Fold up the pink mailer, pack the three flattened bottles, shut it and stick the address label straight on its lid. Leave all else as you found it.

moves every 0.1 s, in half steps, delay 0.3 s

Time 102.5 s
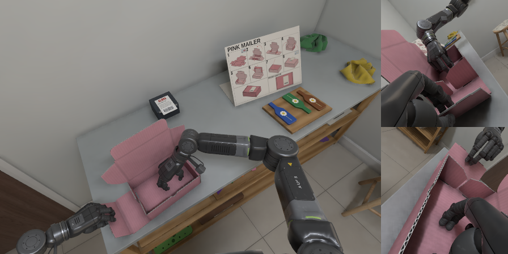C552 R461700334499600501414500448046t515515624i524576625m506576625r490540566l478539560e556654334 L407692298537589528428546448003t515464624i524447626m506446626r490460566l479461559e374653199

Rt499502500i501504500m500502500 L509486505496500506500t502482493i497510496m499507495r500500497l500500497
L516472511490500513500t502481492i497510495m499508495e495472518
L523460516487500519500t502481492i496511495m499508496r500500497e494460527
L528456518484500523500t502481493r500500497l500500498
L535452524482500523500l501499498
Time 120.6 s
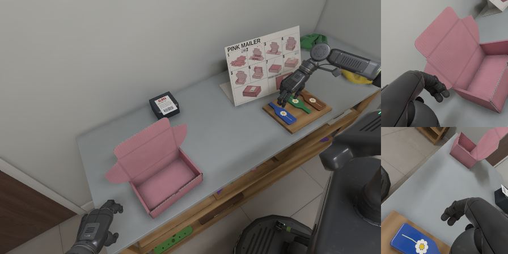C552 R594676415500600500413500450066t515506624i523588625m506587625r490540566l479539560e670632380 L429657286499597526502526403049t515485624i523421625m507421625r490460566l479461559e475634193

hold
R502516499 L502498499
R503536497
R503558497
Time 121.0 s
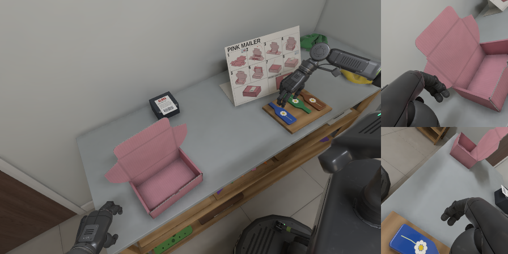C552 R593675415500600500413500450066t515506624i523588625m506587625r490540566l479539560e670632380 L428657286499597526503526403049t515485624i523421625m507421625r490460566l479461559e475633193

R503568497
R504570498
R504564498
R502552499
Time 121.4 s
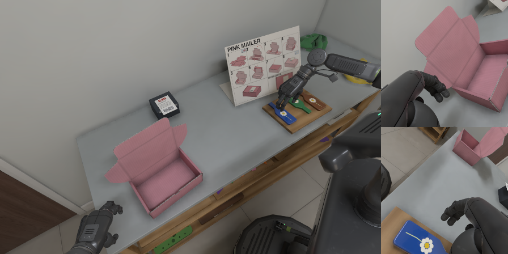C552 R594684415500600500413500450066t515506624i523588625m506587625r490540566l479539560e670631379 L428657285499597526502526403049t515485624i523421625m507421625r490460566l479461559e475634193

R499538498
R499522498
hold
R502502499500500500500
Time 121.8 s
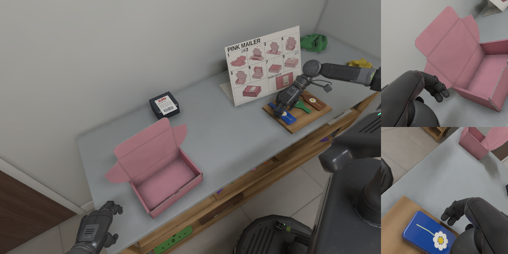C552 R594697415500600500413500450066t515506624i523588625m506587625r490540566l479539560e669632380 L428657286499597526502526403049t515485624i523421625m507421625r490460566l479461559e475634193

Rt500505501i500496501m500497501
Rt500507500i500494500m500495500
hold
Rt500505500i500501500m500495500
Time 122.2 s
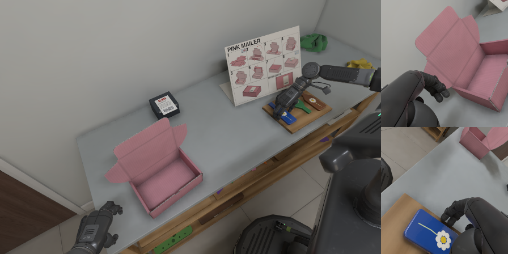C552 R594697415500600500413500450066t515506624i523588625m506587625r490540566l479539560e669632380 L428657285499597526502526403049t515485624i523421625m507421625r490460566l479461559e475634193

R502502499t500505500i500502500m500496500
Rm500496500
Rt500505500m500496500
Rm500501500
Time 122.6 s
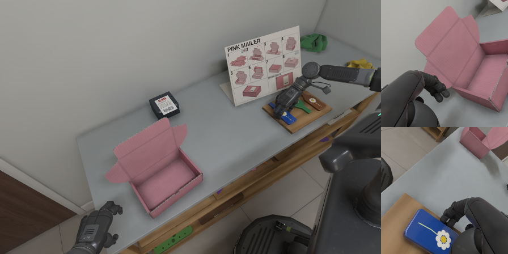C552 R594697415500600500413500450058t515510624i523583625m506582625r490540566l479539560e669632380 L428657285499597526502526403049t515485624i523421625m507421625r490460566l479461559e475634193

Rt501505500
hold
Rt501505500
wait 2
Rt501510499i500494500m500496500r500500499l500500499
Rt502521497i499489500m500491499r500500497l500500497
Rt502529494i499484499m500486497l501500497
Ri499488499m500486497r500500497
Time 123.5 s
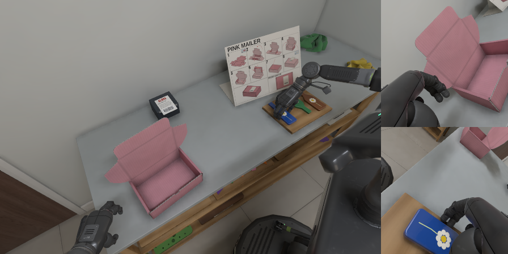C552 R594697415500600500413500450055t515513624i523585625m506581625r490540566l479539560e669632380 L428657285499597526502526403049t515485624i523421625m507421625r490460566l479461559e475634193

Rt502528493i499486498m500484496r500500497l501501497
Ri499486498m500483496
Rr500500497
Rr500500497l500500498
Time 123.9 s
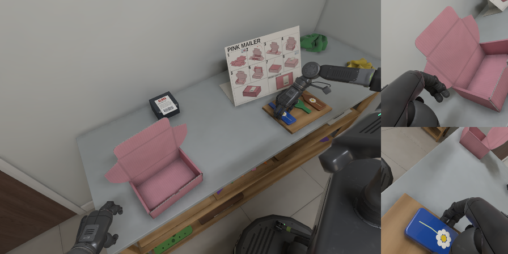C552 R594697415500600500413500450049t515517624i523581625m506580625r490540562l479539557e669632380 L428657285499597526502526403049t515485624i523421625m507421625r490460566l479461559e475634193

hold
Rt501528493r499501498l500500498
R502504499
R502500499
R502476499r500501499l500501499
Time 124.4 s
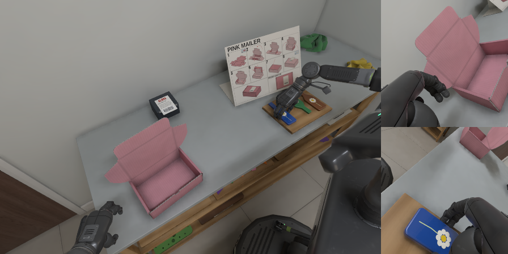C552 R594697415500600500413500450048t515517624i523580625m506580625r490540558l479540552e669632380 L428657285499597526502526403049t515485624i523421625m507421625r490460566l479461559e475634193

R501446497
R497410497
R492390492500502500500r500501499l500501499
R470392481500508500500e497504503
R445410465500516500500e491508510
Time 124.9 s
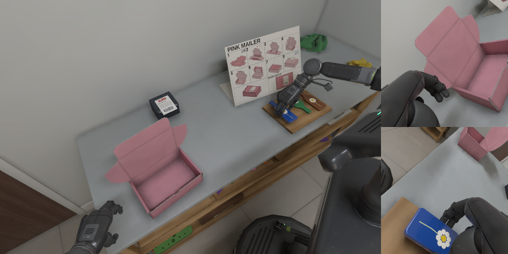C552 R594691415500600500413500450048t515517624i523580625m506580625r490541557l478541552e670631380 L428657286499597526502526403049t515485624i523421625m507421625r490460566l479461559e475634193

R419444451500522500500r499502499
R406468441500526500500
R398488438500526500500
R398494438500526500500
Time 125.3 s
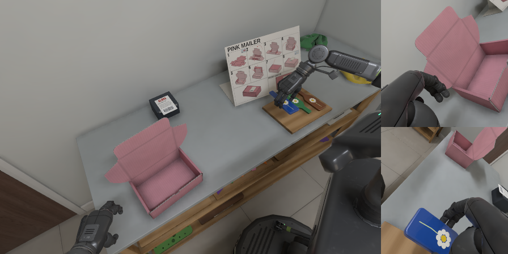C552 R587673410500600500410500456048t515517624i523580625m506580625r490542556l478542551e670632380 L428657285499597526502526403049t515485624i523421625m507421625r490460566l479461559e475634193

R398498438499528503500
R399498436499528503500
R400496437501528502500
R397496436501528502500
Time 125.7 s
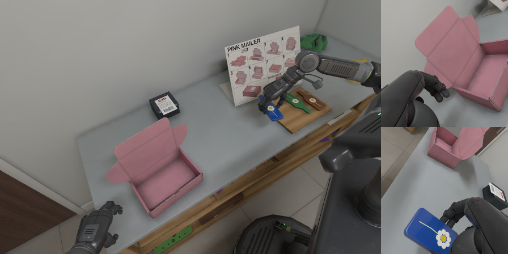C552 R567670399501600500404501473048t515517624i523580625m506580625r489543556l478542551e664632386 L428657285499597526502526403049t515485624i523421625m507421625r490460566l479461559e475633193

R398496438501528502500
R399496436500528500500
R400496437500528500500e361524547
R400496437501528502500e356518536
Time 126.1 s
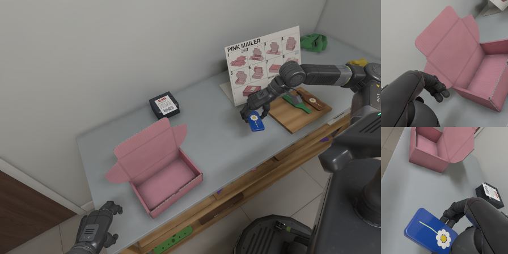C552 R547671387500600500400500491048t515517624i523580625m506580625r489543556l478542551e649636397 L428657286499597526502526403049t515485624i523421625m507421625r490460566l479461559e475633193

R400496437501528502500e350512523
R400496437499528503500e343510506
R398498438500528500500e344506495
R400500437500528500500e347502481
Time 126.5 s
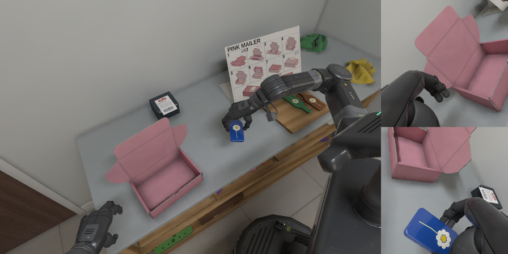C552 R527670375500600500400500510048t515517624i523580625m506580625r489543556l478542551e623642406 L428657286499597526502526403049t515485624i523421625m507421625r490460566l479461559e475634193

R400502437501528502500e352500467
R401502439501528502500e362498456
R401502439501528502500e368496445
R403504440500528500500e377494436
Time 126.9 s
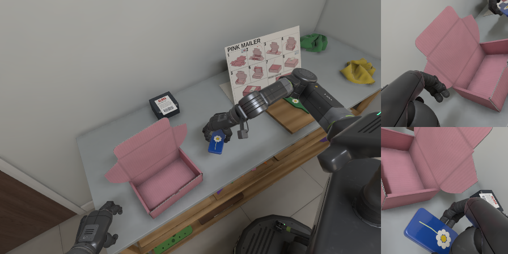C552 R504671361500600500405500531048t515517624i523580625m506580625r489543556l478542551e585643404 L428657285499597526502526403049t515485624i523421625m507421625r490460566l479461559e475634192

R403506440500528500500e385494429
R401508441501528502500e392494421
R401508441501526502500e399494411
R403506440501526502500e409492405
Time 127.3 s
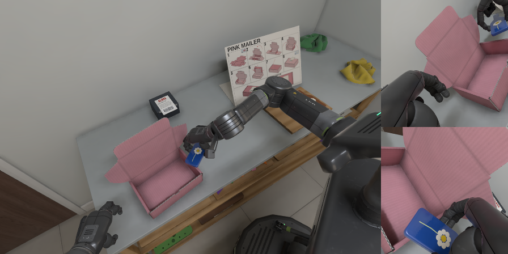C552 R486672351501600500411501546048t515517624i523580625m506580625r489543556l478542551e566642396 L428657285499597526502526403049t515485624i523421625m507421625r490460566l479461559e475633192

R409506442500526500500e418492401
R415506448501524502500e433490403
R432506460501520502500e451482419
R450502472499514503500e464474435
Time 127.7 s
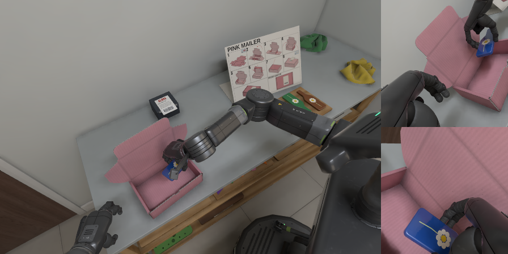C552 R466674338501600500421500562048t515517624i523580625m506580625r489543556l478542551e546641379 L428657285499597526503526403049t515485624i523421625m507421625r490460566l479461559e475633192

R475498487e482480464
hold
hold
R503498503501500502500
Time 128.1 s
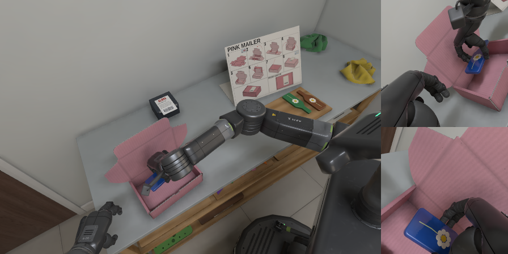C552 R453676331501600500430500571048t515517624i523580625m506580625r489543556l478542551e535637362 L428657285499597526503526403049t515485624i523421625m507421625r490460566l479461559e475633192

hold
hold
R504514500e497498497
R505536502e502500504
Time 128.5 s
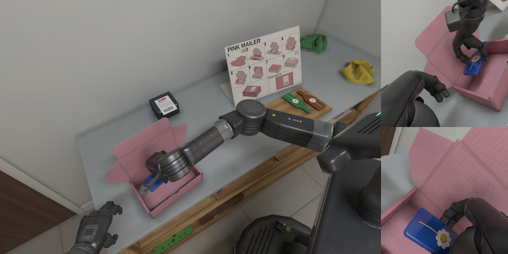C552 R453676331500600500430500571048t515517624i523580625m506580625r489543556l478542551e534636361 L428657285499597526502526403049t515485624i523421625m507421625r490460566l479461559e475633192

R508560503e499516503
R509572505e502532504
R507576501
R505568502
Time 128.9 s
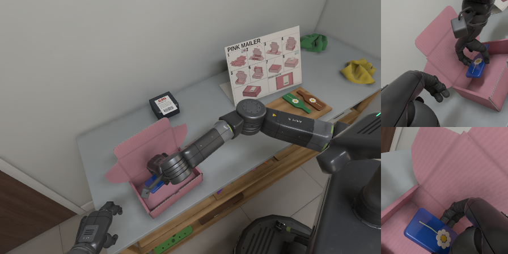C552 R453682331500600501430499571048t515517624i523580625m506580625r489543556l478542551e535637362 L428657285499597526502526403049t515485624i523421625m507421625r490460566l479461559e475633192

R504554500
R503540501
R503524501500500500500
R502514499t501522496i500490499m499487497
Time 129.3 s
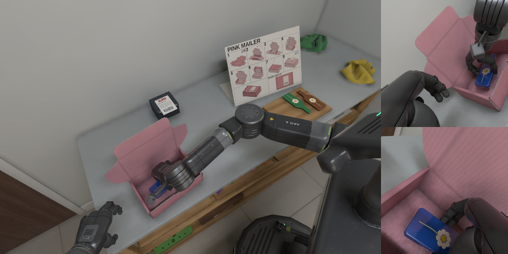C552 R454697331500600500430500571048t515517624i523580625m506580625r489543556l478542551e535645362 L428657285499597526502526403049t515485624i523421625m507421625r490460566l479461559e476633192

R503504501t500507499i500497500m500496499
R503500501t500499500i500501500m500501500
Rt500499500i500501500
Rt500498500i500502500m500502500
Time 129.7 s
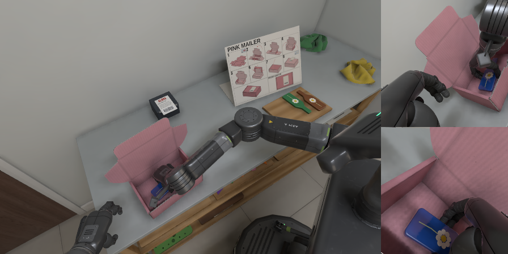C552 R454700331500600500430500571048t515517624i524580625m506580625r489543556l478542551e535647362 L428657285499597526502526403049t515485624i523421625m507421625r490460566l479461559e476633192

Rt500498500i500502500m500502500
Rt500493500i500506500m500506500r500499501l500499501
Rt500490500m500508500
Rt500490500i500503500m500508500r500498506l501498505
Rt500492500i500499500m500506500r500499504l501499504
Rr500498507l501498504
Rt500501500m500500501r500499506l501499505
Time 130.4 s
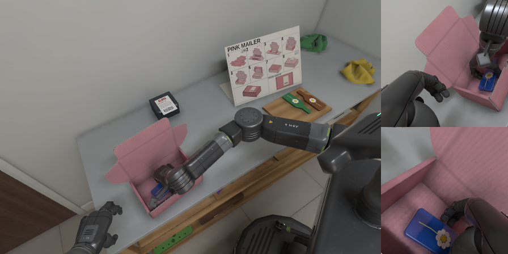C552 R454700331500600500430500571061t515510624i524587625m506586625r490542556l478541551e535647362 L428657285499597526502526403049t515485624i523421625m507421625r490460566l479461559e475633192

Rt500508500i500497500m500497500
Rt501518500i499492500m500492500r500501500l500501501
Rt501527497i499488499m500486498r500500497l501500497
R503500501t501523498m500488499l501500497
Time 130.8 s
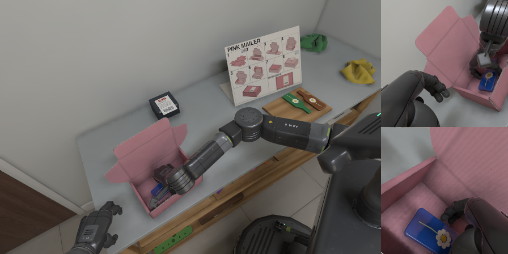C552 R454701331500600500430499571071t515503624i524587625m506591625r490540564l479539557e535647362 L428657285499597526502526403049t515485624i523421625m507421625r490460566l479461559e475633192

R503498501t500491500i501506500m500503501r500500502l500500502
R503474501t500488500i501507500m500506501r500500502
R503444501t500487500i501507500m500507501r500500502
R501408502t500494500i500502500m500503500r500500501
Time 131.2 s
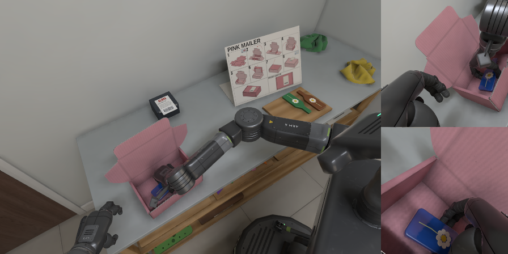C552 R454700331500600500430500571050t515516624i523581625m506581624r490540563l479539556e535647362 L428657285499597526502526403049t515485624i523421625m507421625r490460566l479461559e475633192

R505392502t500501500m499500500
R514384507500496500500m500499500e506432513
R530394517500494500500t500501500i500501500m500501500e517424529
R554420537500488500500i500501500m500501500e541442563
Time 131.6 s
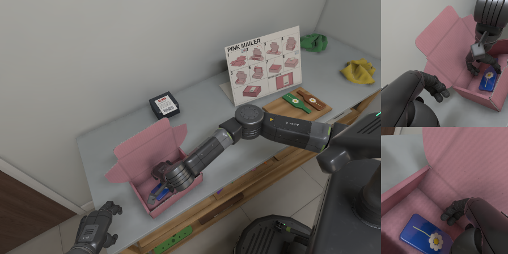C552 R454692331500600500430500571068t515505624i524588625m506588625r490540565l478539560e535643362 L428657285499597526502526403049t515485624i523421625m507421625r490460566l479461559e475633192

R580452552499482498500e561474587
R596478562499478498500e577496599
R599490565500476500500e588504599
R602498566500476500500e596510593
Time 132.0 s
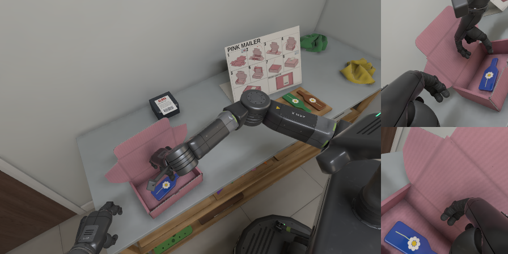C552 R459672334499600501427499568066t515506624i524588625m506588625r490540566l478539560e539630369 L428657285499597526503526403049t515485624i523421625m507421625r490460566l479461559e475633192

R599500565499476498500e601514584
R599498565499476498500e608512575
R598500563499476498500e616516569
R601500564499476498500e625514560
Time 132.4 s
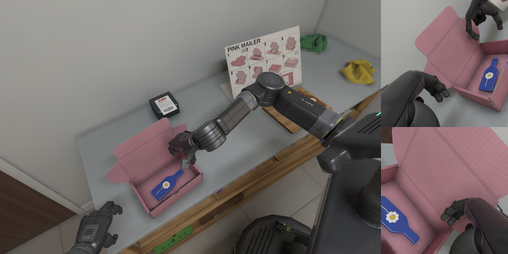C552 R478669347499600501417499556067t515506624i524588625m506588625r490540566l478539560e556630388 L428657285499597526502526403049t515485624i523421625m507421625r490460566l479461559e475633192

R599502565499476498500e629514548
R600502567499476498500e638516539
R599502565500478500500e641514527
R601502564500478500500e644510513
